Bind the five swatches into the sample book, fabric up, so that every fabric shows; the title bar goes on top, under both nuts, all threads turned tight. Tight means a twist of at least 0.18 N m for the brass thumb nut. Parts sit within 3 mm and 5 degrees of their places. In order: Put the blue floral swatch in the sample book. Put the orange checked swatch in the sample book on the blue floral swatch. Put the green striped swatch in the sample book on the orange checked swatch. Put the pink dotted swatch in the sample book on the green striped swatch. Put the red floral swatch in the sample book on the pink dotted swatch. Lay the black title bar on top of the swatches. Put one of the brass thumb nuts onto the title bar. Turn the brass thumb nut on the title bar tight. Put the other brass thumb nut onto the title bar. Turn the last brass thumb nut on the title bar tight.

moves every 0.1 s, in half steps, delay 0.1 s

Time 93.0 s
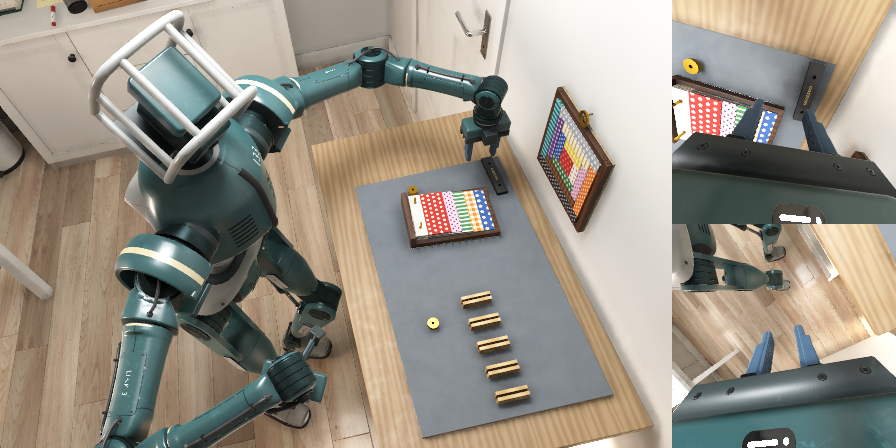C555 R457762332485596525595521477030e397721289 L569785489500600501598500519055e501731520

hold
hold
hold
hold
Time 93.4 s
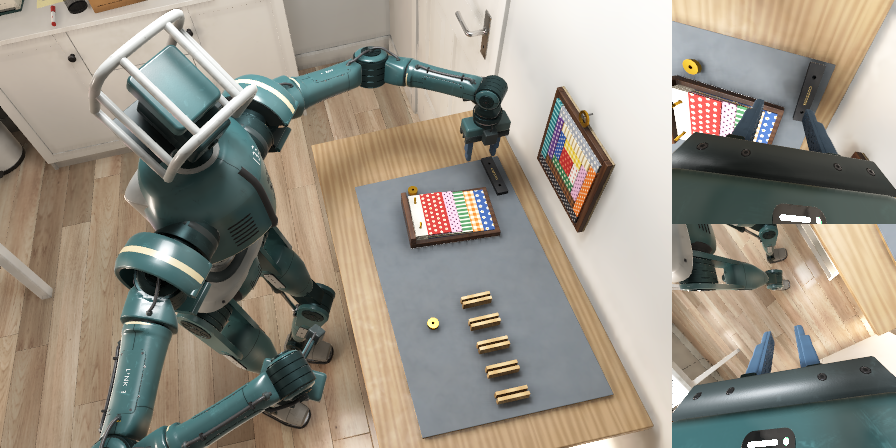C555 R457761333485596525595521477030e397721290 L569785490500600500598500519055e501731520

hold
L506506501
L514514499
L526532501
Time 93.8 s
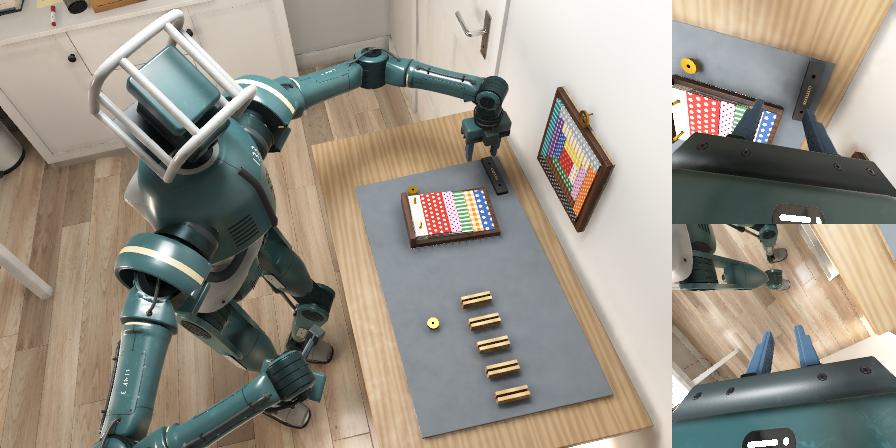C555 R457761333485596525595521477030e397721290 L571786490500600500598500519055e502732519

L536546502
L542552502
L540550502
L530536503
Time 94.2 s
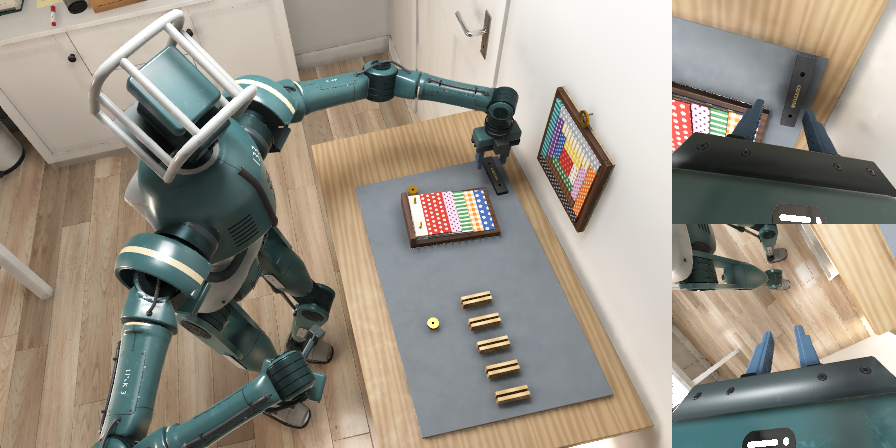C555 R457761333485596525595521477030e397721290 L579797491499600500598501519055e507735508

L520520502
L510508501
hold
hold
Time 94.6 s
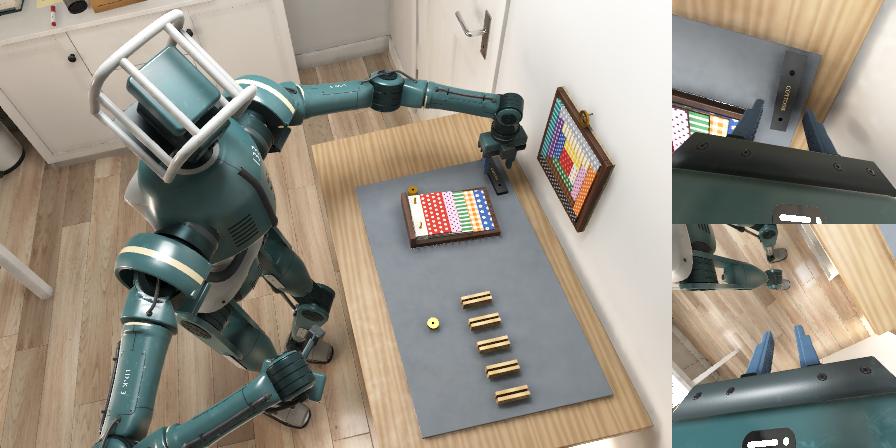C555 R457761333485596525595521477030e397721290 L582800491500600500598500519055e509736503

hold
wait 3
L499506510500498500491
L498512518500498500487
L498524520
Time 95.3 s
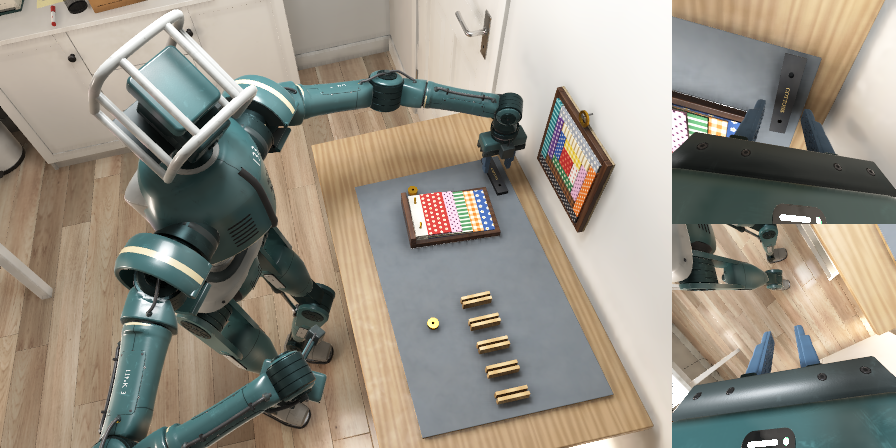C555 R457761333485596525595521477030e397721290 L582801493500600500598500520042e509736504

L498534516
L497534508
L498524502
L500512500
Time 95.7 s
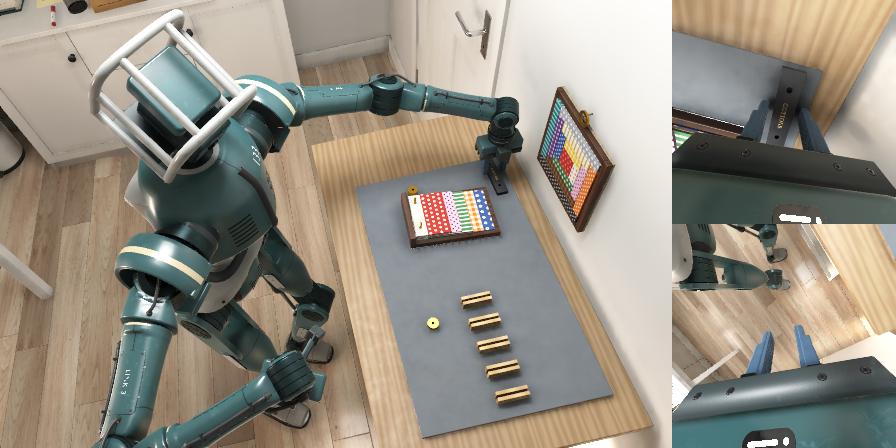C555 R457761333485596525595521477030e397721290 L582807495500600500598500520042e508739503

hold
hold
L500500500500500500460
L500500500500500500460
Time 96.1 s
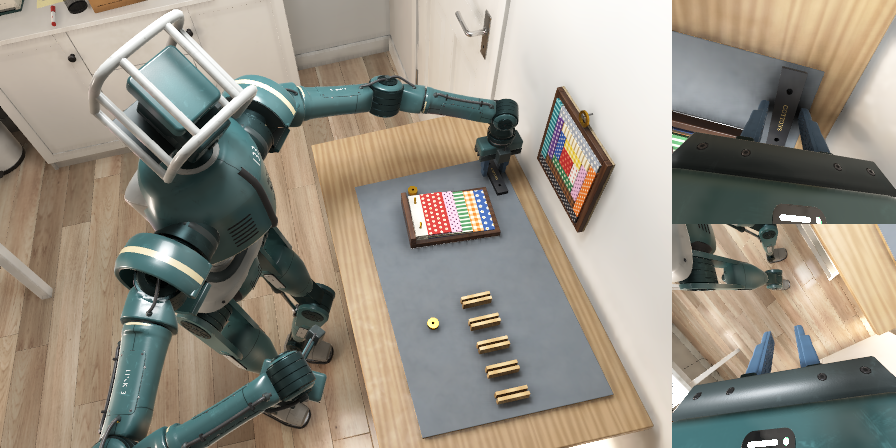C555 R457761333485596525595521477030e397721290 L582808495500600500598500520042e508739502

L500500500500500500462
hold
hold
hold
L500488500
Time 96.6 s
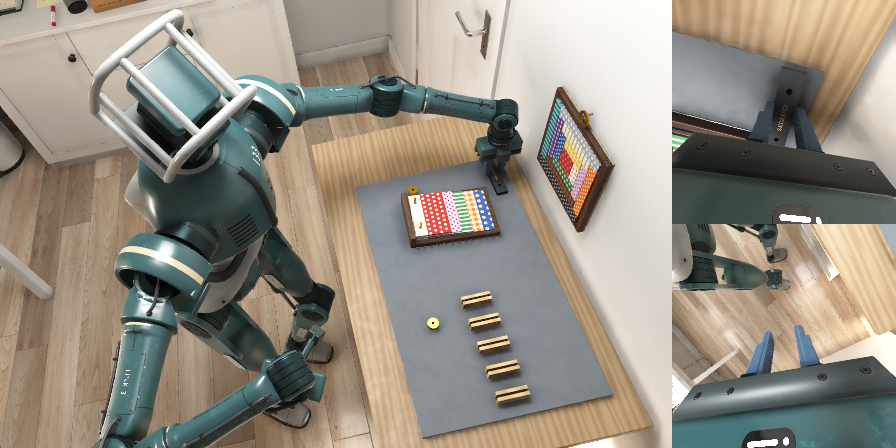C555 R457761333485596525595521477030e397721290 L582808495500600500598500520029e508739502

L500472500500504500500
L496456496500528500500
L491446489498556500500
L480450478498578500500e488480537
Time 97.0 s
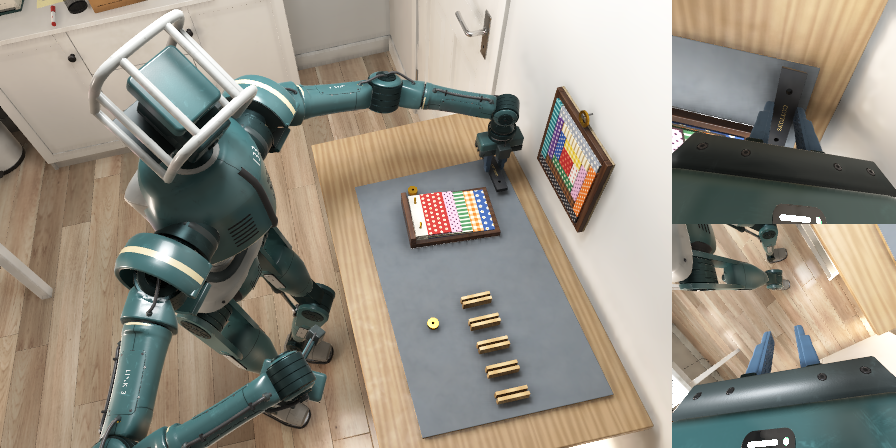C555 R457761333485596525595521477030e397721290 L581802494500600500599500511029e508737505

L465462466498594502500e484482539
L454476457500600502500e482488536
L451484451498600500500e483496532
L447490448498600502500e483498526
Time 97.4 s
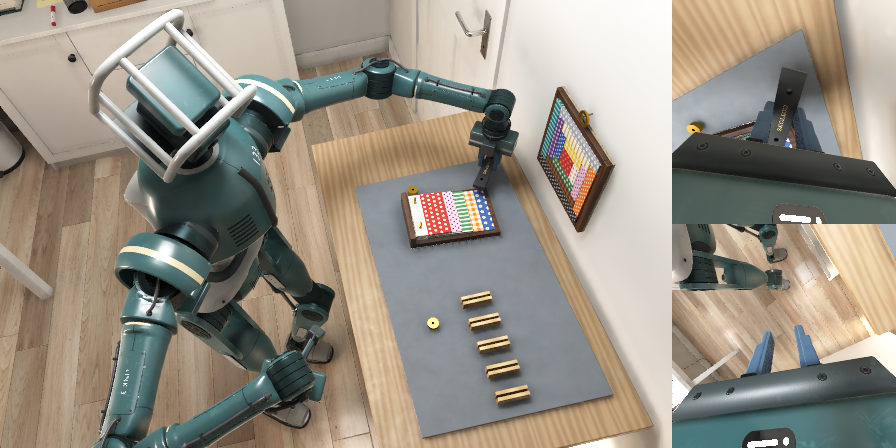C555 R457761333485596525595521477030e397721290 L573793486500600500578500438029e503734516

L447490446498600502500e488496519
L447492446498600502500e493494513
L445492448500600502500
L445492446500600500500
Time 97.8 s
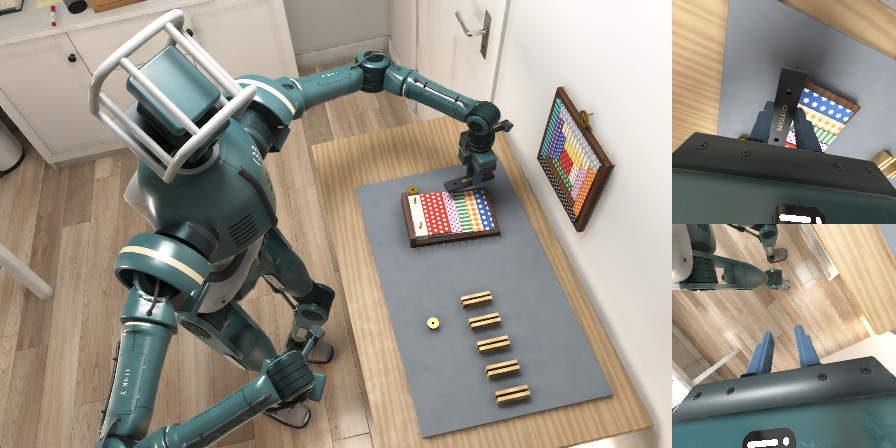C555 R457761333485596525595521477030e397721290 L561791474500600500512500401029e501733519

L447492446498600500500
L449494449498602502500
L451494451498602502500
L456494455498600502500e507494493
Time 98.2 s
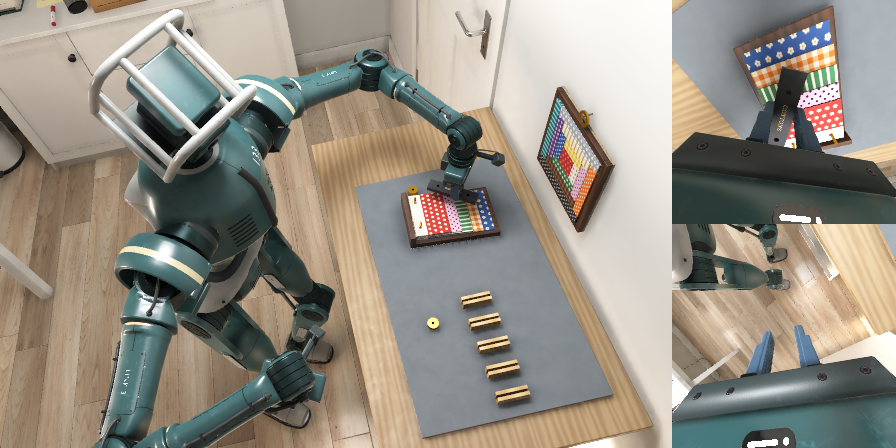C555 R457761333485596525595521477030e397721290 L549790462500600500439500421029e501733519

L461494464500598500500
L473494473500586500500
L482496480498568502500
L491498489498538502500
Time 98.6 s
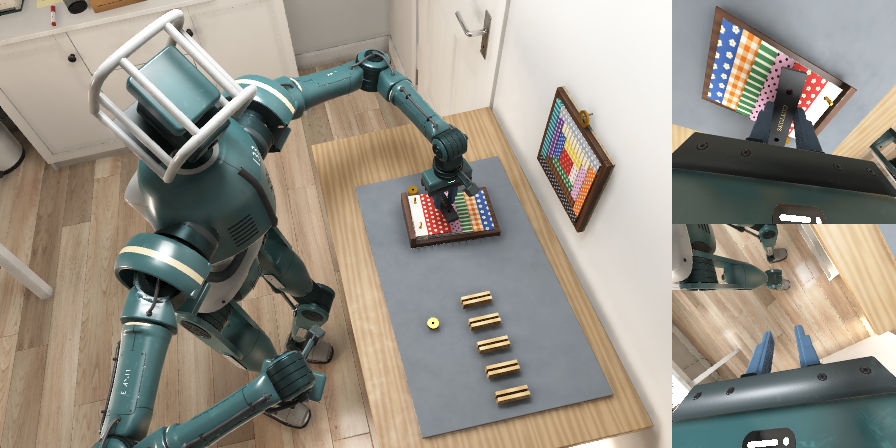C555 R457761333485596525595521477030e397721290 L542789456500600500404501472029e502732518

hold
hold
hold
hold
hold
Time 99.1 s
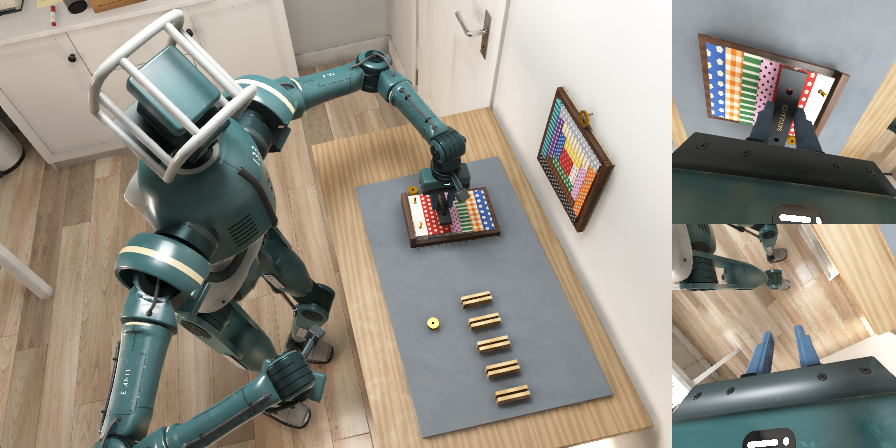C555 R457761333485596525595521477030e397721290 L541789454500600500401500489029e502732518

hold
L488502501
L474504499
L456506498
L442508496500502500500
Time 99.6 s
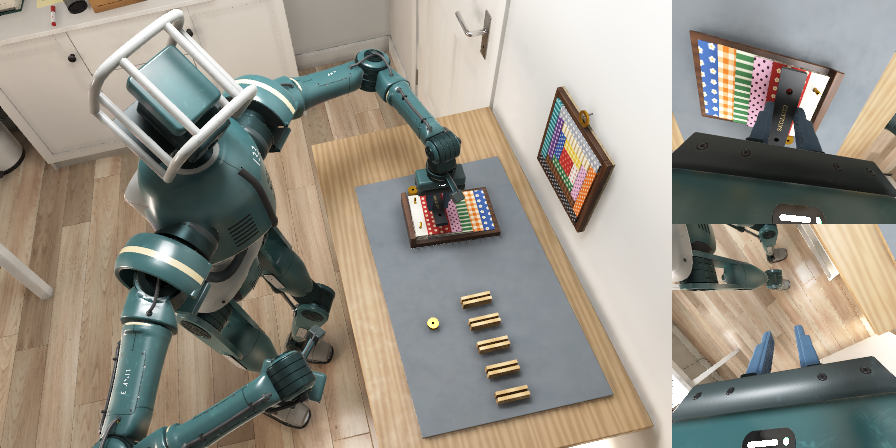C555 R457761333485596525595521477030e397721290 L537789454500600500401500488029e501732519

L446512496
L462512498
L482512500
L494510499
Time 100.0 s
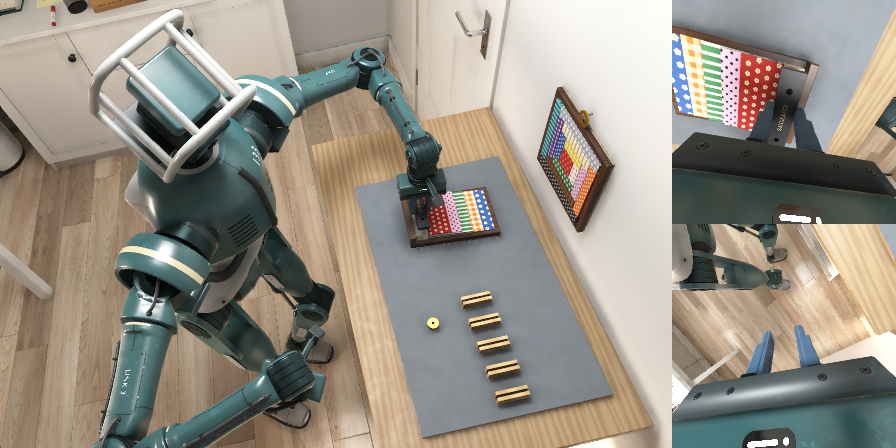C555 R457761333485596525595521477030e397721290 L527792453500600500401500489029e499733522

L500510500
L500510500
L500506500
hold
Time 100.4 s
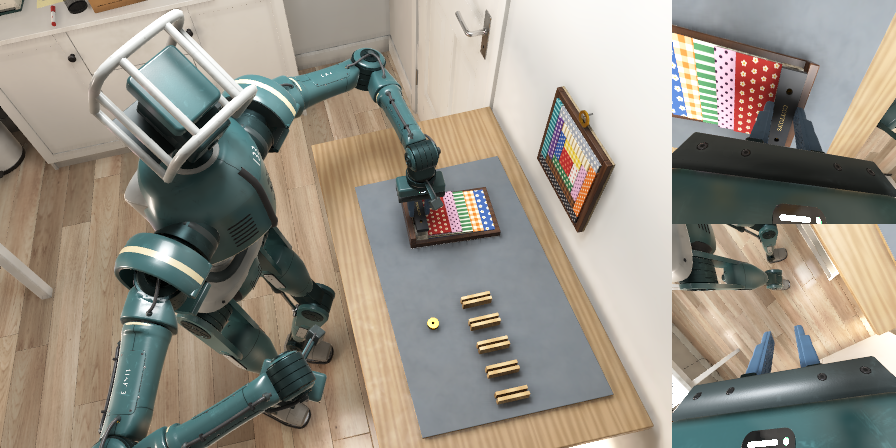C555 R457761333485596525595521477030e397721290 L526794454500600500401500489029e498734522

hold
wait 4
L500510500
L500518500
L500522500
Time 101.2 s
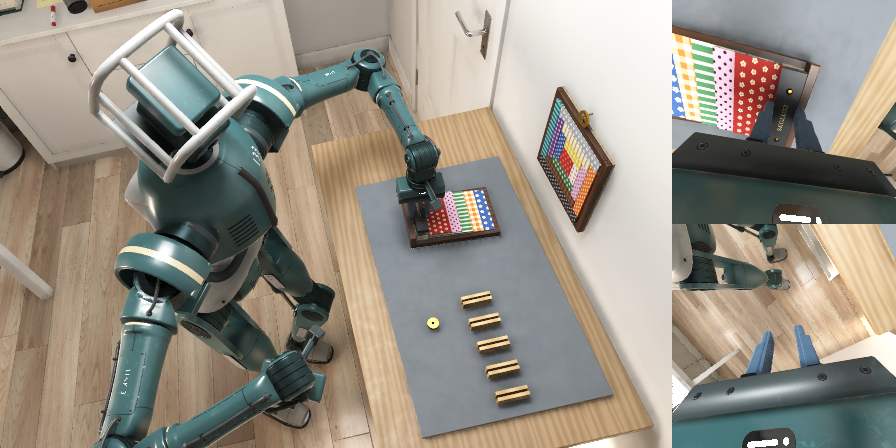C555 R457761333485596525595521477030e397721290 L526796453500600500401500489029e498734522

L500520500500500500513
hold
L498504500
hold
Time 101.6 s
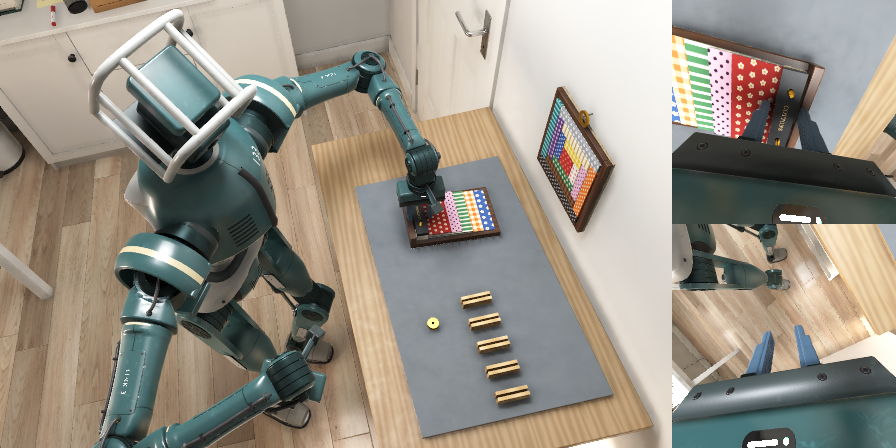C555 R457761333485596525595521477030e397721290 L527798453500600500401500489041e498736522

L498502500502500500504
L500490500
L500476504500496500500
L498470518500474500500e492480517
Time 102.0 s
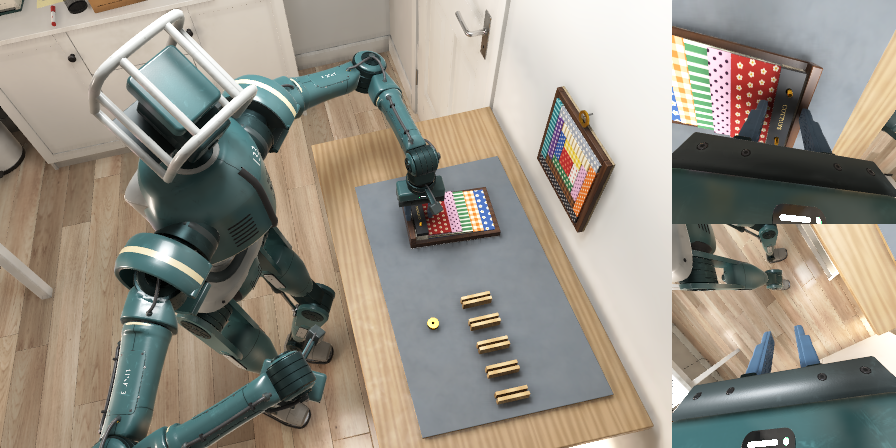C555 R457762333485596525595521477030e397721290 L527796454500600500401500488045e498735522

L499472530500448500500e485478527
L498476538500426498500e479482530
L498480542502412500500
L497486548502406500500
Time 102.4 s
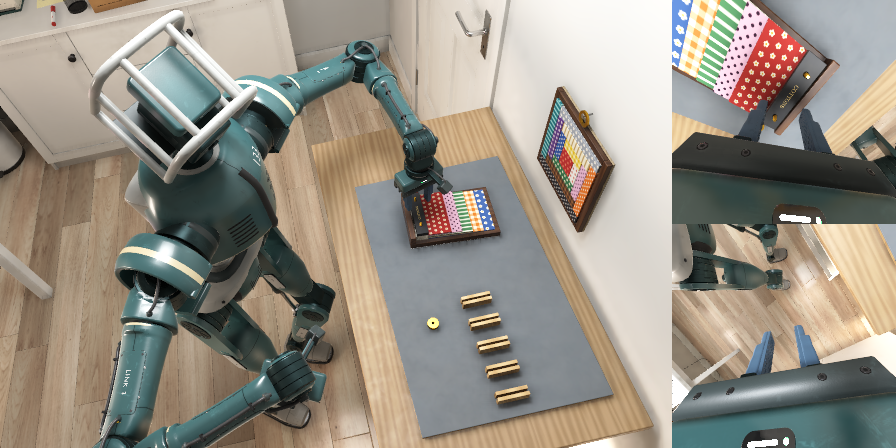C555 R457761333485596525595521477030e397721290 L526790462500600500420500440045e494731528

L496492554500404500500
L496496558500406500500
L496500558502406500500
L496502556502406500500
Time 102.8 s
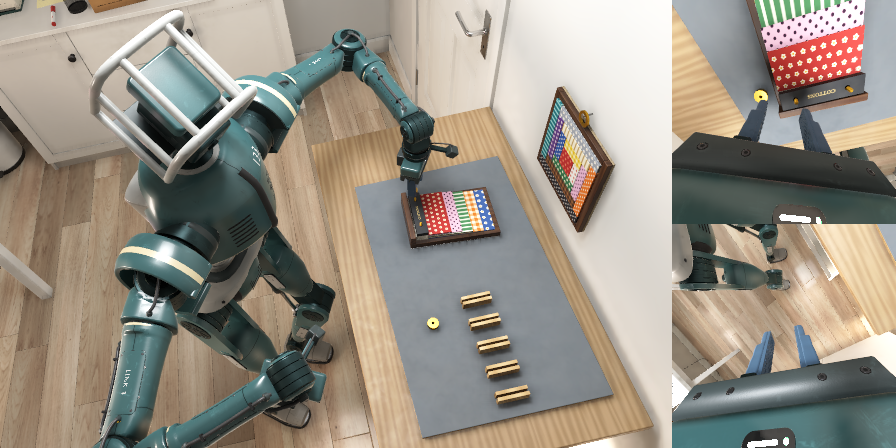C555 R457761333485596525595521477030e397721290 L525789474500600500481500402045e486727537

L496506554500406500500
L495516548500404500500
L496526538502404500500
L499536526502406500500
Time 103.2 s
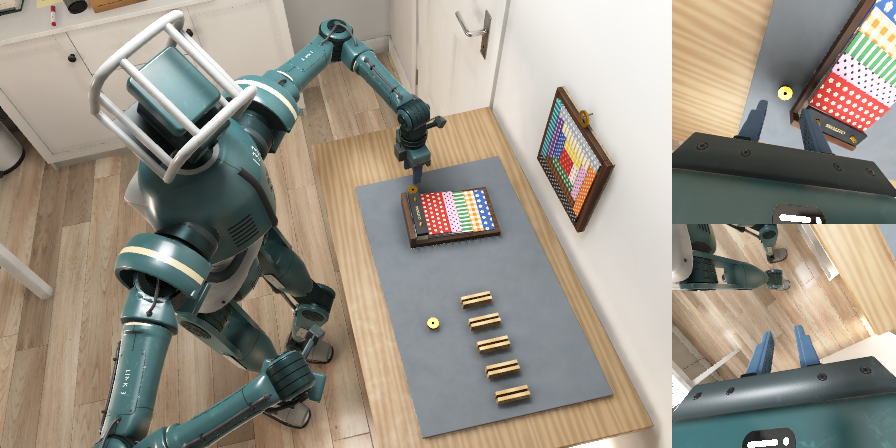C555 R457761333485596525595521477030e397721290 L524792484500600500543500410045e480724541

L500542518502406500500
L499536512502406500500
L500526504500408498500e502500498
L500520500500420498500e504500496
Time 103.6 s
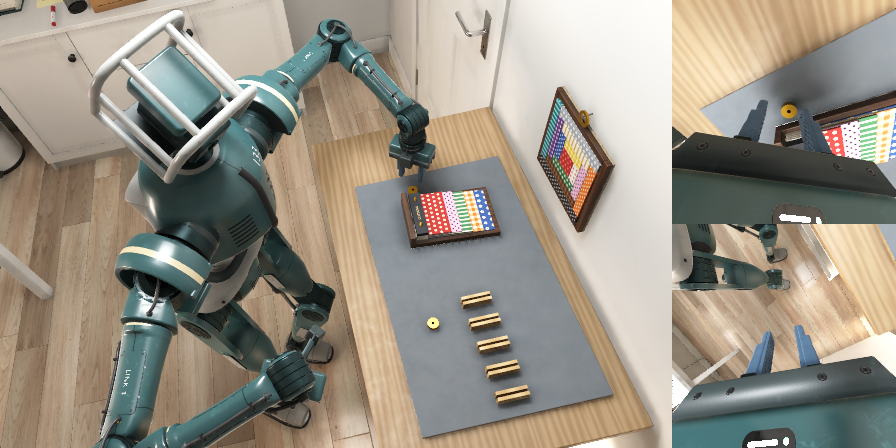C555 R457761333485596525595521477030e397721290 L524800487500600500592500461045e478725542

L500518500502436500500e506500497
L500512500500464500500e502502498
L500502500500488500500
hold
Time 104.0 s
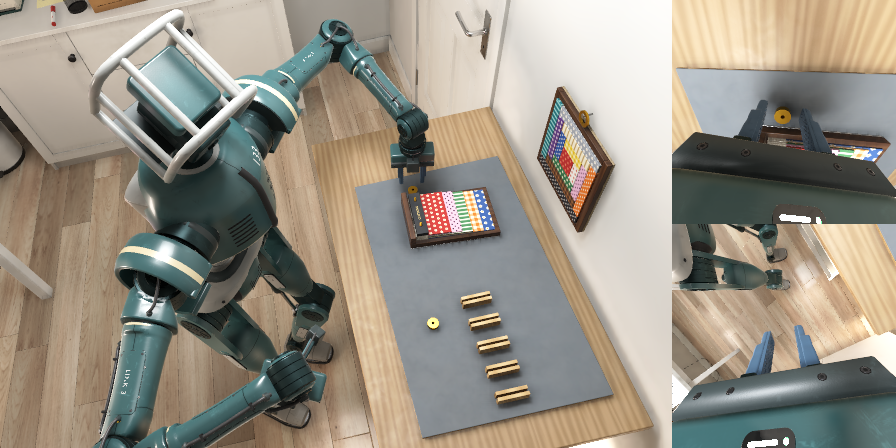C555 R457761333485596525595521477030e397721290 L524803487500600500600500500045e479725541

hold
hold
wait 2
L501504492500486500497
L504508484500472500492
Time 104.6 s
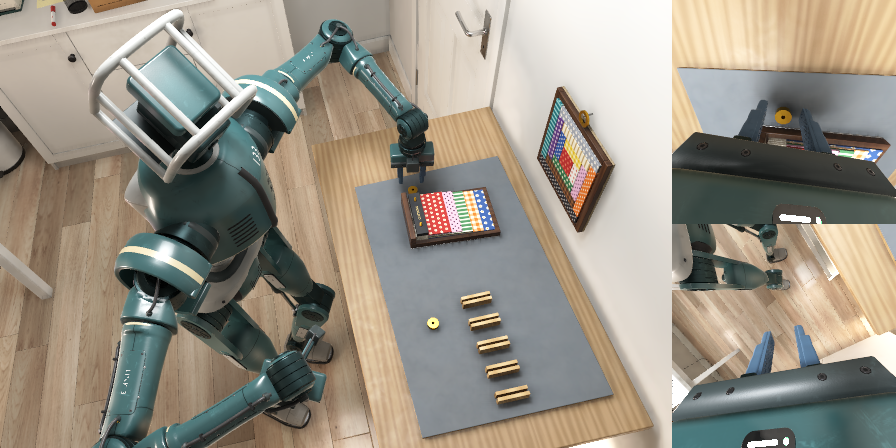C555 R457761333485596525595521477030e397721290 L524803487500600500600500501045e479725541

L504518478500466500500
L504526476500468500500
L502526484500480500500
L499520494
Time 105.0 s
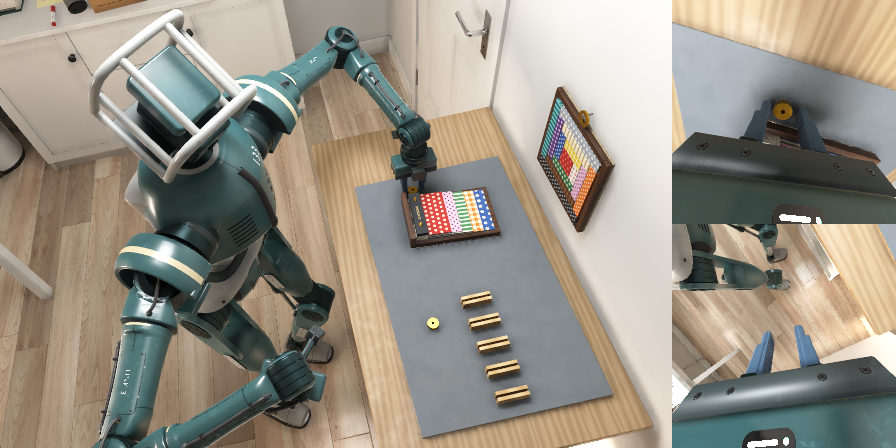C555 R457761333485596525595521477030e397721290 L525808482500600500597500525037e482729538

L500510500
hold
hold
L500500500500500500480
hold
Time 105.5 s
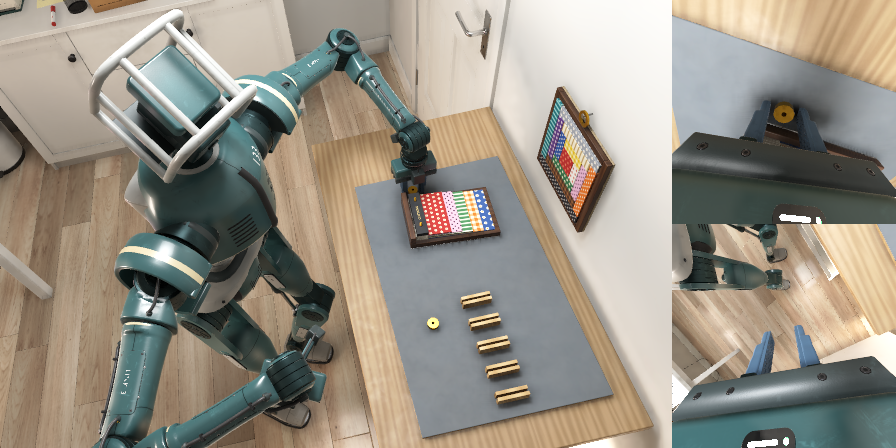C555 R457761333485596525595521477030e397721290 L525809482500600500597500525037e483730538

hold
hold
hold
hold
L500488500
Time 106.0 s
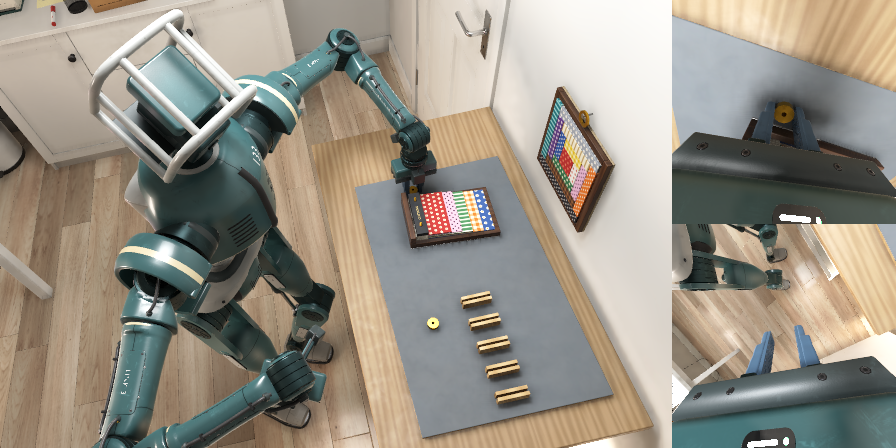C555 R457761333485596525595521477030e397721290 L525809482500600500597500525025e483730538

L500472498500502500500
L501450488500510500500
L500434478500518500500
L501430466500526500500
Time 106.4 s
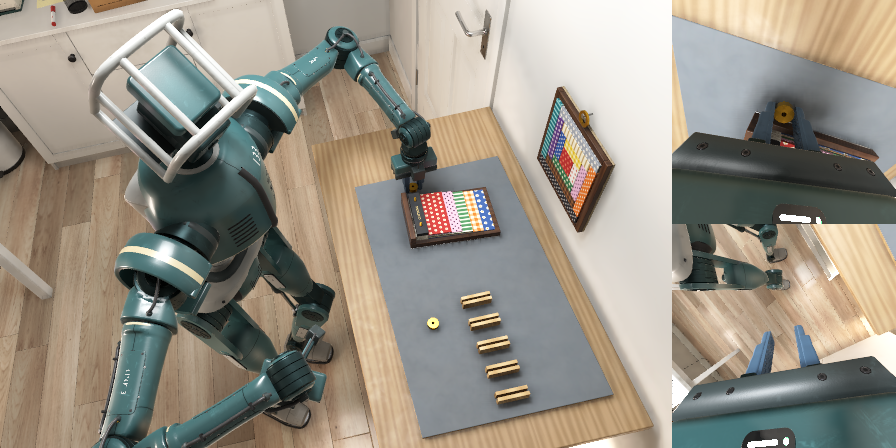C555 R457761333485596525595521477030e397721290 L525801480500600500598500520025e483728539

L500436458500530500500
L501452466500528500500
L502472480500522500500
L501488490500512500500
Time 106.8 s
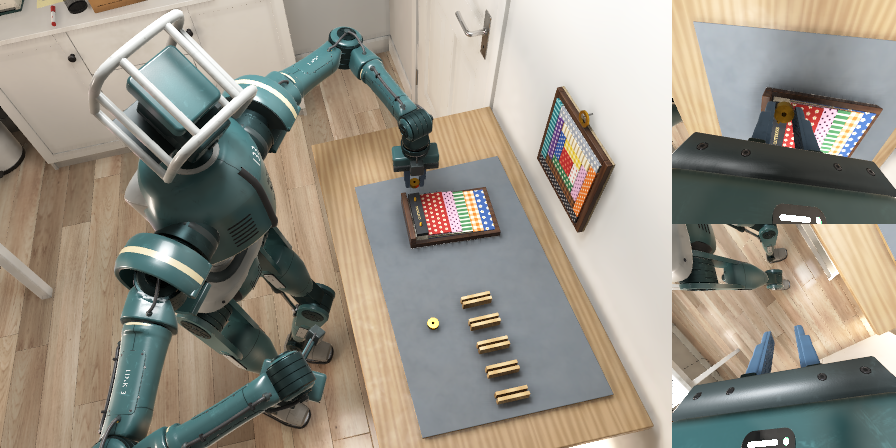C555 R457761333485596525595521477030e397721290 L525789473500600500600500500025e486728536

hold
hold
hold
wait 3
L499506488
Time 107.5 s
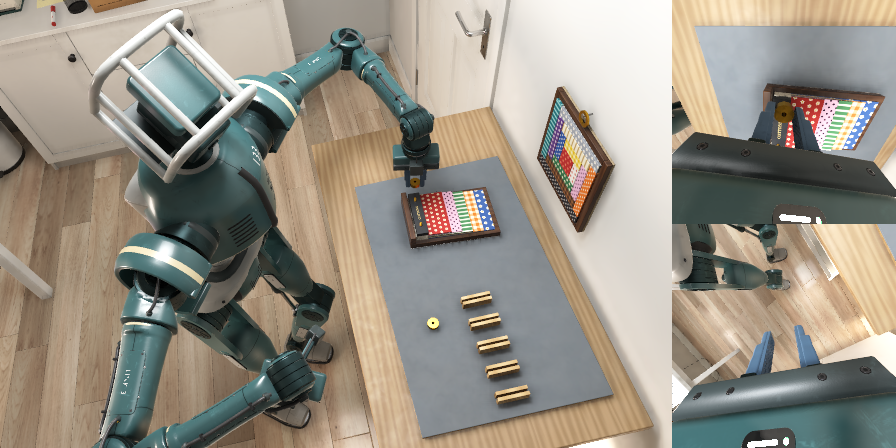C555 R457761333485596525595521477030e397721290 L525788472500600500600500496025e487728536

L498514476
L497520470
L497522474
L500518484
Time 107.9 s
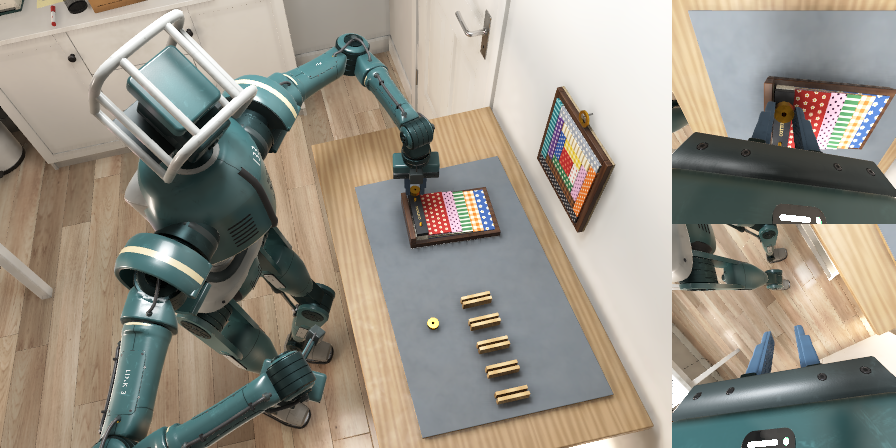C555 R457761333485596525595521477030e397721290 L525792467500600500600500496025e490731532

L500510496
L500508500
L500510500
hold
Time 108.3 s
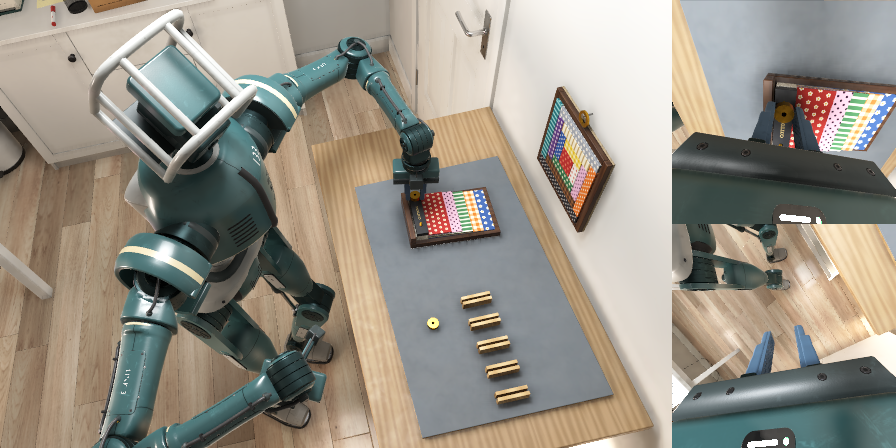C555 R457761333485596525595521477030e397721290 L525794466500600500600500496025e490732532

hold
hold
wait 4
L500506500
L500512500500508500500
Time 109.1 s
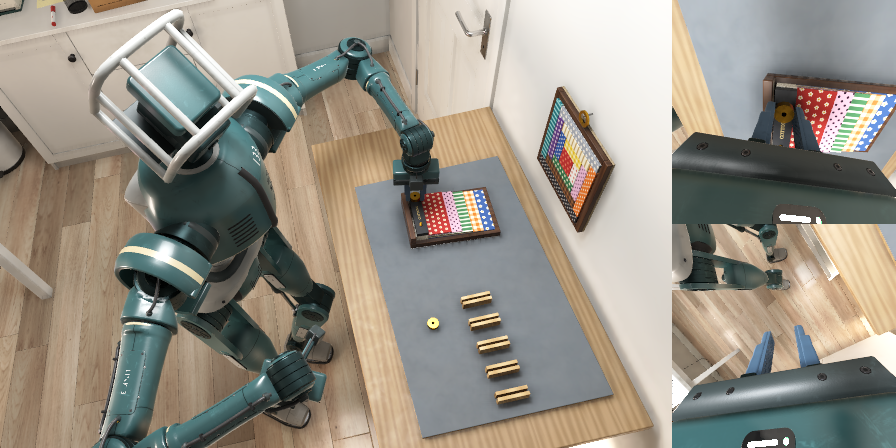C555 R457761333485596525595521477030e397721290 L525795466500600500600500496025e490732531

L500510500500546502500
L500510500500588502500e504494498
L500510500498606502500
L500510500498608502500
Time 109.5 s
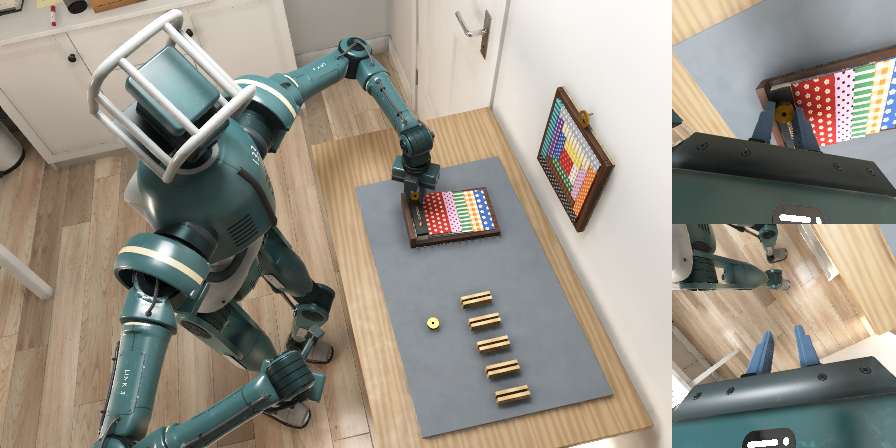C555 R457761333485596525595521477030e397721290 L525795466500600500583500445025e491731531

L500510502498610502500
L500510502498610502500
L500510500500610500500
L500510500500610500500
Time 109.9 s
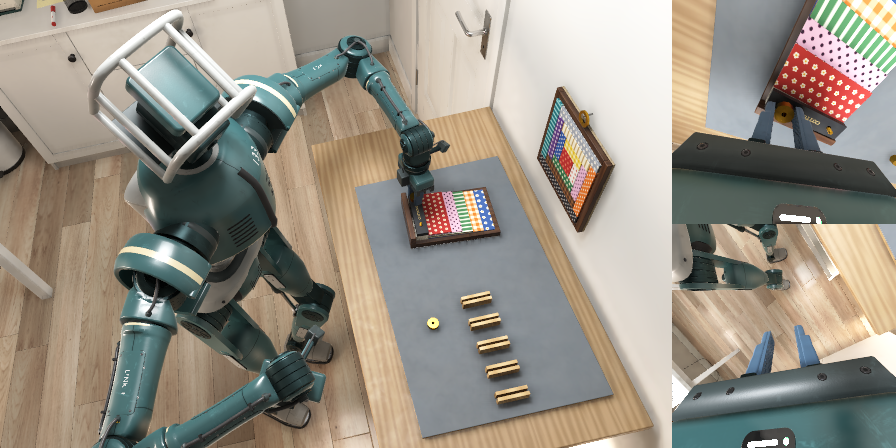C555 R457761333485596525595521477030e397721290 L525795466500600500516500401025e491731531

L502510500498610502500e502494500
L502510500498610502500e504490498
L502510500500610500500
L502510500500610500500
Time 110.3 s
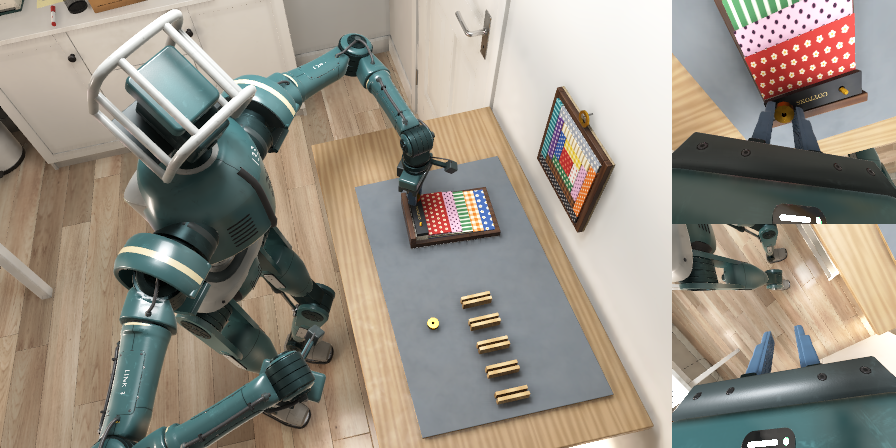C555 R457761333485596525595521477030e397721290 L525795466500600500438500422025e491729531

L502510500498610502500
L502510500498610502500
L502510500498610500500
L502508500498610500500
